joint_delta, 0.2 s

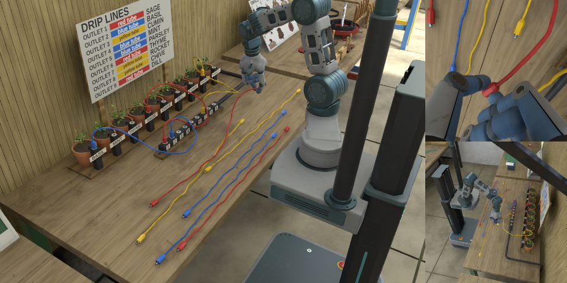R joints 68 -57 13 112 16 53 0, 452 -283 136, -3 -16 -99, 91 -41 4, 4, tips 0 -24 160, -17 0 123, 0 -1 146, 23 0 94. Torso joints 551. Base. Camera -217 1057 916, 45 -68 -58, -84 -54 -1

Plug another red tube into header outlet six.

R530502440551354452683496t500520491i494500490m500489492r501500505 B500500500
